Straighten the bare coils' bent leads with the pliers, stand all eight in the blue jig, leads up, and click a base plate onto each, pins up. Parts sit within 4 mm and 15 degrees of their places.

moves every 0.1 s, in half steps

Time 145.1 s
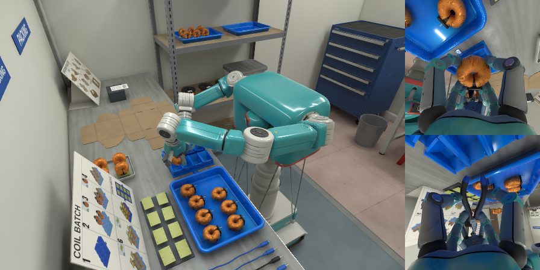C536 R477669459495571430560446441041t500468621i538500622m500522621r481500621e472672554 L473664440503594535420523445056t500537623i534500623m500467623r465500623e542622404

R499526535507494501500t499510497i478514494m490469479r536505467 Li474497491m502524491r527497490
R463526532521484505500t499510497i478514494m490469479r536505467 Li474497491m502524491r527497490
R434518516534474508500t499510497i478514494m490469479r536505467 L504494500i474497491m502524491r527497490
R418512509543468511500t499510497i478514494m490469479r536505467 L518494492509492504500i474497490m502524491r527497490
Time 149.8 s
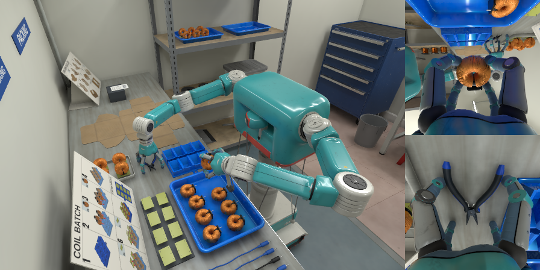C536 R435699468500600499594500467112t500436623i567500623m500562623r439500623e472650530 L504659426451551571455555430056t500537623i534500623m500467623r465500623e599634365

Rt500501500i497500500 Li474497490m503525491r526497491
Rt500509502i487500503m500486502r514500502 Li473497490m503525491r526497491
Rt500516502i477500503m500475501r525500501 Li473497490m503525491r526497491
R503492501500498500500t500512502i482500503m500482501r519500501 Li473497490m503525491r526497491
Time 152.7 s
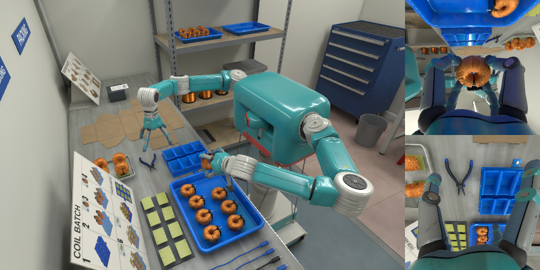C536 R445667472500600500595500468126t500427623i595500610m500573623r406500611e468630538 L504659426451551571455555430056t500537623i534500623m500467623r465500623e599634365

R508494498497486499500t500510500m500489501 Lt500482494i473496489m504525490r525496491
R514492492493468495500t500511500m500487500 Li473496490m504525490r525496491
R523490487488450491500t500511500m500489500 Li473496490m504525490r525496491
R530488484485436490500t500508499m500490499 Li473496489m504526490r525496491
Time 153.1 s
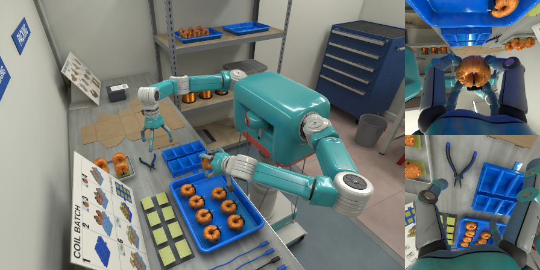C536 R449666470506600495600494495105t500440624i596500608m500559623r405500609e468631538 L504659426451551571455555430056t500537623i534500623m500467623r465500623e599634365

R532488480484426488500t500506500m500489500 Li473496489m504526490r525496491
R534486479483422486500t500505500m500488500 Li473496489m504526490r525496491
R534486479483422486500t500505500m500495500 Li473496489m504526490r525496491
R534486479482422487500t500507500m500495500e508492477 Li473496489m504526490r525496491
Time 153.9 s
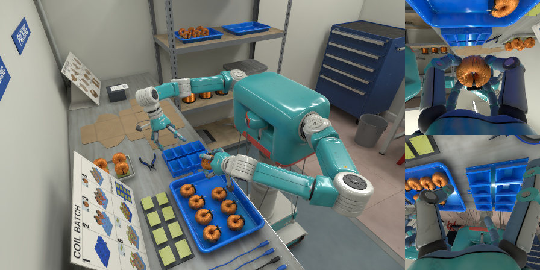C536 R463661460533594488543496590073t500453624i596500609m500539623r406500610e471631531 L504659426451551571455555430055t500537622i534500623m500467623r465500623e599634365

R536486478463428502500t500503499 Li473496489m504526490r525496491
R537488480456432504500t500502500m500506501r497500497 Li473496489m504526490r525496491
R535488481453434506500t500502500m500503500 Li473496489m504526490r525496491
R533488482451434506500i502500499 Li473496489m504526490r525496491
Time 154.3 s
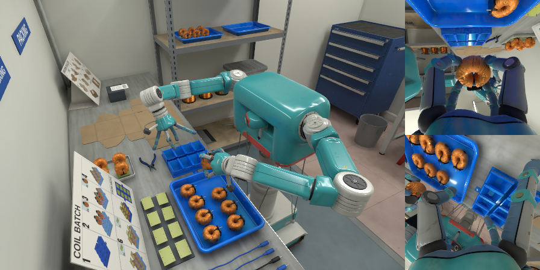C536 R471659455539589477494528596075t500455623i595500610m500544623r406500611e470635532 L504659426451551571455555430055t500537622i534500623m500467623r465500623e599634365

R532486480451434506500r497500497 Li473496489m504526490r525496491
R532486480454436507500i501500499 Li473496489m504526490r525496491
R534488479453436510500i501500499 Li473496489m504526490r525496491
R538488477450436514500 Li473496489m504526490r525496491
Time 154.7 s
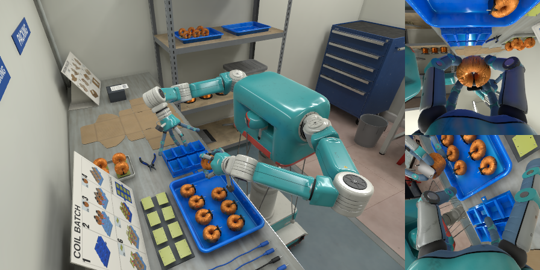C536 R478656450548582467451556567075t500455623i596500608m500544623r406500611e470639532 L504659426451551571455555430055t500537622i534500623m500467623r465500623e599634365

R537488480452440520500 Li473496489m504526490r525496491
R537486480451444527500 Li473496489m504526490r525496491
R537486480449446533500 Li473496489m504526490r525496491
R535486481447450536500 Li473496490m504526490r525496492
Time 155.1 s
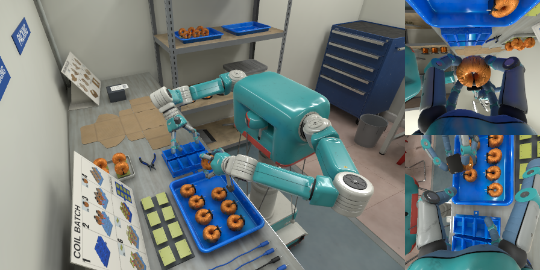C536 R485654445547577457420558518075t500455623i596500608m500544623r406500611e471643532 L504659426451551571455555430055t500537622i534500623m500467623r465500623e599634365

R535488481446452539500 Li473496490m504526490r525496492
R535488481446454539500 Li473496489m504526490r525496491
R535486481448454538500 Li473496489m504526490r525496491
R535488481450456537500 Li473496489m504526490r525496491
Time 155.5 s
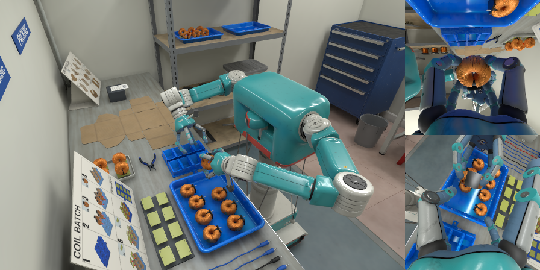C536 R492651441543570443410531469075t500455623i596500608m500544623r406500611e471649534 L504659426451551571455555430055t500537622i534500623m500467623r465500623e599634365

R532490483455460534500e507532496 Li473496489m504526490r525496491
R525490486461466528500 Li473496489m504526490r525496491
R518492490472476520500 Li473496489m504526490r525496491
R512494493482484512500 Li473496490m504526490r525496491
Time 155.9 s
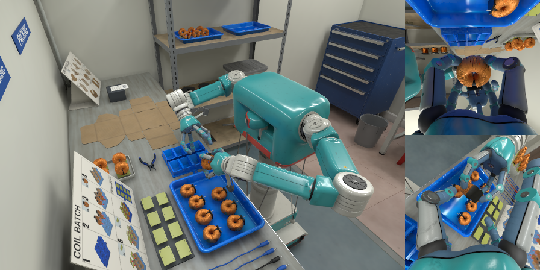C536 R497650438544562436416503445075t500455623i596500608m500544623r406500611e472654533 L504659426451551571455555430055t500537622i534500623m500467623r465500623e599634365

R508496498490490508500 Li473496490m504526490r525496491
Li473496489m504526490r525496491
Li473496489m504526490r525496491
Li473496490m504526490r525496492
Li473496490m504526490r525496492
Li473496489m504526490r525496491 B500500494
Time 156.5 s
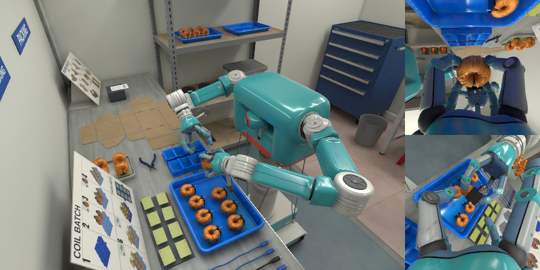C536 R497650437545562436418500443075t500455623i596500608m500544623r406500611e472655533 L504659426451551571455555430055t500537622i534500623m500467623r465500623e599634365

Li473496489m504526490r525496491 B500500481
Li473496489m505526490r525496491 B500500462
L500496504i473496490m505526490r525496492 B500499447
R499498503 Li473496490m505526490r525496492 B500497439
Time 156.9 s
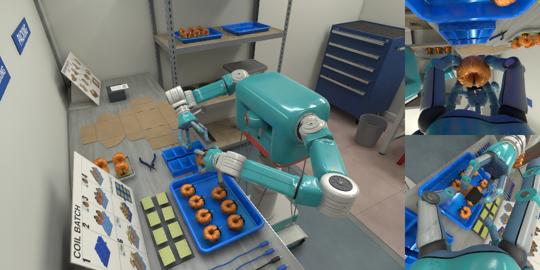C536 R492650445539562432413500451075t500455623i596500608m500544623r406500611e475655543 L498659434458550575448555434055t500537622i534500623m500467623r465500623e586635363

R498498501500502500500 Li473496490m505526490r525496492 B500495435
Li473496489m505526490r525496491 B500493436
R501498502 Li473496489m505526490r525496491 B500490444
L500496500i473496490m505526490r525496492 B500488457
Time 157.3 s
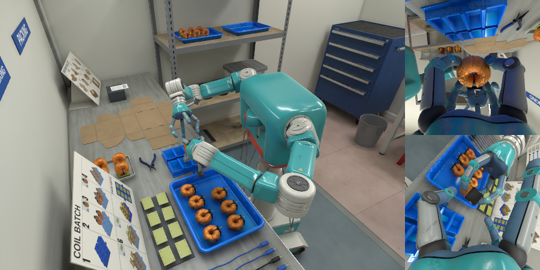C536 R481650462525562425405500469075t500455623i596500608m500544623r406500611e484655561 L485659450473551582437555445055t500537622i534500623m500467623r465500623e559635364

R502498499 Li473496490m505526490r525496491 B500486473
L504494498i473496490m505526490r525496492 B501484487
R507494496500498500500 L507494496i473496489m505526490r525496491
R504496498 Li473496490m505526490r525496492
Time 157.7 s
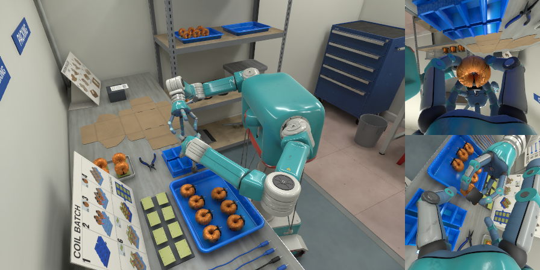C536 R480650466522562424404500473075t500455623i596500608m500544623r406500611e487655565 L483659454477551583434555448055t500537622i534500623m500467623r465500623e553634365

Li473496490m505526490r525496492
Li473496490m505526490r525496492
R501498502 L501496502i473496490m505526490r525496492
Li473496489m505526489r525496491
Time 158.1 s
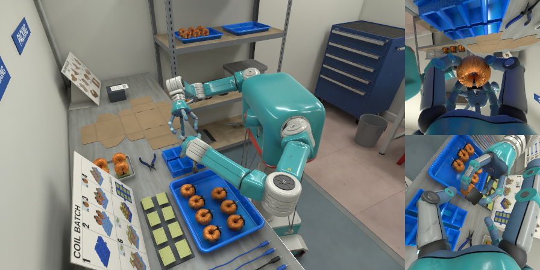C536 R480650467522562424404500472075t500455623i596500608m500544623r406500611e487655565 L483659454477551583434555448055t500537622i534500623m500467623r465500623e553634365

Li473496489m505526489r525496491
Li473496490m505526490r525496492
Li473496490m505526490r525496491
R503500496 Li473496490m505526490r525496491 B500500500
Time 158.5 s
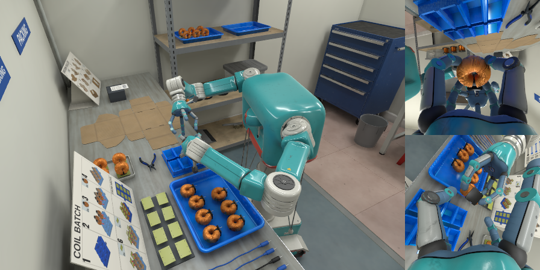C536 R480650467522562424404500473075t500455623i596500608m500544623r406500611e487655565 L483659454477551583434555448055t500537622i534500623m500468623r465500623e553634365

R509514484 Li473496490m505526490r525496492
R518528470499502503500 Li473496490m505526490r524496492
R515538457 L501496497i473496490m505526490r524496492
R512536455 L500498496i473496490m505526490r525496492
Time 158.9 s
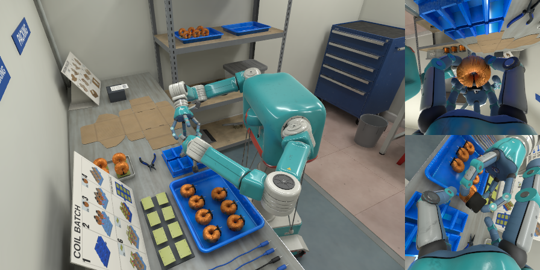C536 R482656461520562424404500474075t500455623i596500608m500544623r406500611e489658563 L483659455477551583434555449055t500537622i534500623m500468623r465500623e553634365

R514522467498500501500 Li473496489m505526490r525496491
R512514480 Li473496490m505526490r524496492
Li473496490m505526490r524496492
Li473496490m505526490r524496492
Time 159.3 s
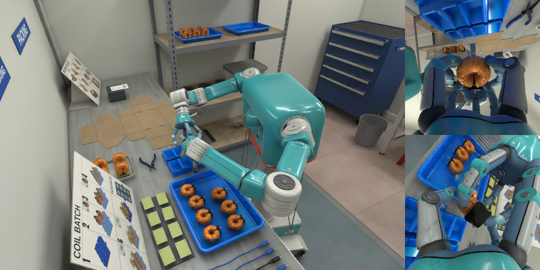C536 R484660456521561424404499473075t500455623i596500608m500544623r406500611e489659559 L484659454477551583434555449055t500537622i534500623m500468623r465500623e553634365

L501496502i473496490m505526490r524495492
Li473496490m505526490r524495492
R501498502t500505500m500495500r498500498 L501496502i473496490m505526490r524495492
Li473496490m505526490r524495492
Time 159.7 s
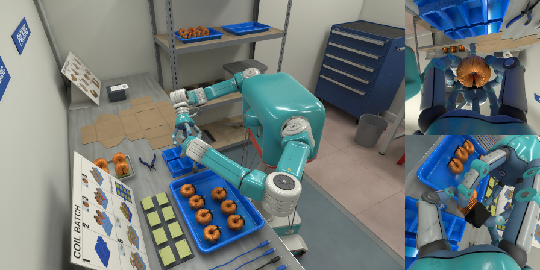C536 R484660456521561424404499473074t500456623i596500608m500544623r406500611e489659559 L483659454477551583434555448055t500537622i534500623m500468623r465500623e553634365

Rt500505500m500495500 Li473496490m505526490r524495492
R501496502t500505500m500495500 Li473496490m505526490r524495492
Rt500505500m500495500 Li473496490m505526490r524495492
Rt500506500m500495500r497500497 Li473496490m505526490r524495492
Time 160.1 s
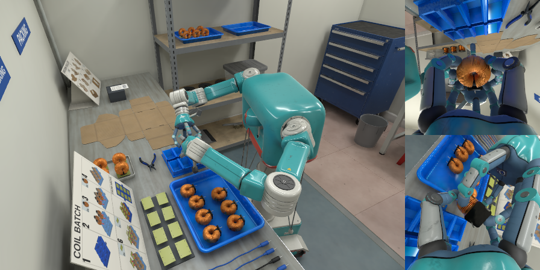C536 R483660456521561424404499473061t500463624i596500608m500538623r407500611e489659559 L483659454477551583434555448055t500537622i534500623m500468623r465500623e553634365

Rt500501500m500495500 Li473496489m505526490r524495491
Rt500502500m500499500 Li473496489m505526490r524495491
Rt500511497i498500502m500485496r498500498 Li473496490m505526490r524495492
Rt500521493i495500504m500474490r501500500 Li473495490m505526490r524495492
